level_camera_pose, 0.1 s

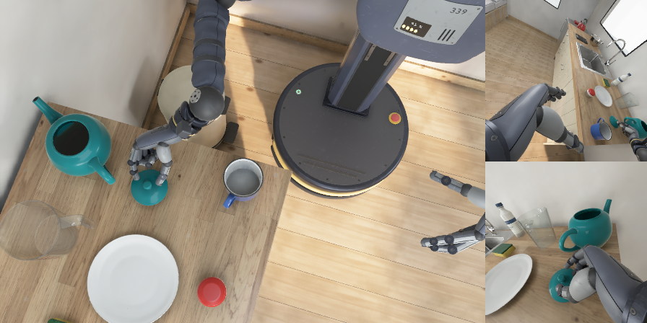R -203 1027 219, -17 63 -76, -97 2 23, 22, tips 15 22 124, 14 74 126, 7 43 74, -10 40 65, -22 39 58. L 338 810 116, -85 47 23, 11 -28 95, 96, tips 15 12 123, 21 -106 124, 4 -106 125, -13 -107 122, -28 -104 102. Camera 1990, 1 97 24, 100 -1 0
R449757305483563424403502523022t500500500i500500500m500500500r500500500l500500500 L585703279415547523511472595096t500500500i500500500m500500500r500500500l500500500

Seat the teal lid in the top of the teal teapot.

Ri500498500r500500499l500500502
